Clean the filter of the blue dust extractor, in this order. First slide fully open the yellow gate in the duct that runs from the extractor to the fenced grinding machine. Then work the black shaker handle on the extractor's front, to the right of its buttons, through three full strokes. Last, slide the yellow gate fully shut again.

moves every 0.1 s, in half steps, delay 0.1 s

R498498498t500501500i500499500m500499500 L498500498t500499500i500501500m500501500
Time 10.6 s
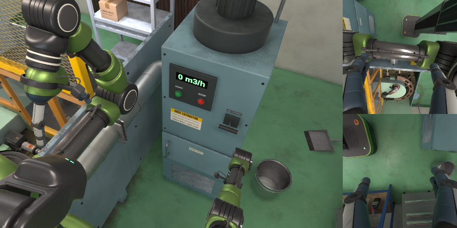C550 R573794372500600500542500591126t500425646i512574647m488574647e546708314 L440616342500600500458500409126t500575645i512426647m488426647e461640384

R498498500t500509500i500491500m500491500 L503500496498498500500t500491500i500509500m500509500
R500496502502500498500t500512500i500488500m500488500 L509504498494496499500t500488500i500512500m500512500
R500496510507500497500t500511500i500489500m500489500 L521510498485492495500t500489500i500511500m500511500
R502496519513500495500t500510499i500490499m500490499 L535516499473488490500t500489500i500511500m500511500
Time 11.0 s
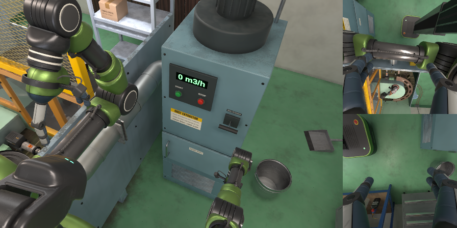C550 R573794372500600500542500591112t500435646i512564647m488564647e546707314 L441617342500600498459498409113t500566646i512436647m488436647e461641384

R502496529518500492500t500511500i500489500m500489500 L555526501462480486500t500489500i500511500m500511500
R504494538522498490500t500511500i500490500m500490500 L572536507453472482500t500489500i500511500m500511500
R505492544525498489500t500504500i500497500m500497500 L585546516447464479500t500489500i500511500m500511500
R507488546527498489500t500513500i500490500m500490500 L587554522446458476500t500489500i500511500m500511500
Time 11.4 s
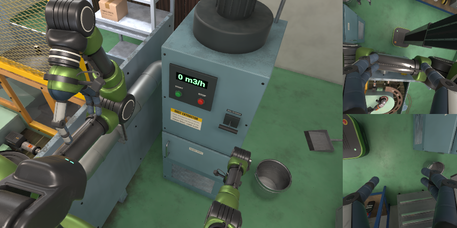C550 R574794378505599511542488590088t500447646i512552647m488552647e545710312 L451622342510597476470480407088t500553646i512448647m488448647e458653385

R504486548529498488500t500502500i500498500m500498500 L586560530450454475500t500489500i500511500m500511500
R503482546529498488500t500513500i500490500m500490500 L582564538454450476500t500489500i500511500m500511500
R501480545529498488500t500496500i500502500m500502500 L575568542458446477500t500496500i500503500m500503500
R501476543529500488500 L570572547462442478500t500487498i500510499m500510499
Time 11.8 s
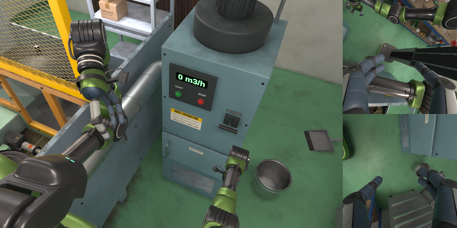C550 R575792387511596527539471587073t500455646i512546647m488546647e542713310 L467632348531583454490455411063t500540646i512461647m488461647e450676382

R502476541529500488500 L560578554466440477500t500496499i500503499m500503499
R502472541529500488500 L553582558470438477500t500487497i500511498m500511498
R500470539529498488500 L542584562474436480500t500504500i500499500m500499500
R500466539529498488500 L532584564475432481500t500504501
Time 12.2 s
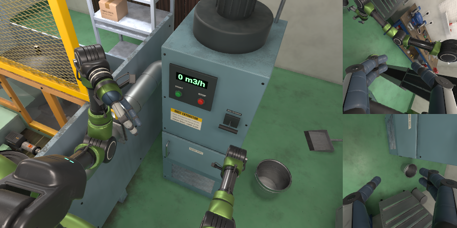C550 R576787395518589543536454581083t500449646i512549647m488549647e540716306 L478645357558568454513437423046t500531644i512468646m488468646e438697373

R499466535529498488500 L521582566479430483500
R497462534529498488500 L511582566481430484500t500503501
R495462532529498488500 L501578566482430486500
R496460530529498488500 L490576567484430488500
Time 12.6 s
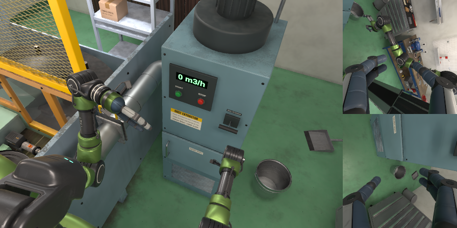C550 R575781402523579557531438572083t500449646i512549647m488549647e537719302 L483659369579556474533425442055t500537646i512465646m488465646e428715357

R496460528529498488500 L480572567486428489500
R496458528529498488500 L469568569488428491500
R496456528529498488500 L457564567488428491500
R495454525529498490500 L447558567487428493500
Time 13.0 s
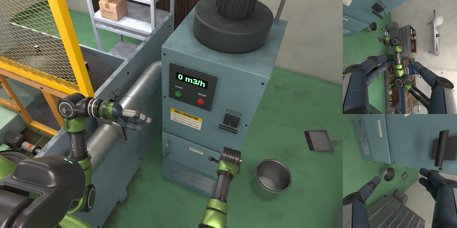C550 R575774408528566570525425561083t500449646i512549647m488549647e534722298 L479671382587549505548419467056t500537646i512464646m488464646e420727338

R495454525529498490500 L437554564489428494500
R493454523529500490500 L429550565489428494500
R495454523529500488500 L421546563489430492500
R495452522529500488500 L413542561489430492500
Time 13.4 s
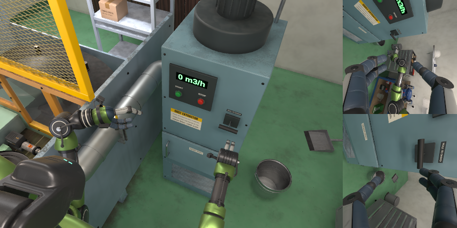C550 R574766413531551580520414547083t500449646i512549647m488549647e532724295 L468681395580547537553415495056t500537646i512464646m488464646e417733320

R496454520529498488500 L408540560491432492500
R494452521529498490500 L402538557491432492500
R494454519529498490500 L396536556492434490500
R494452519529498490500 L388534554492434488500
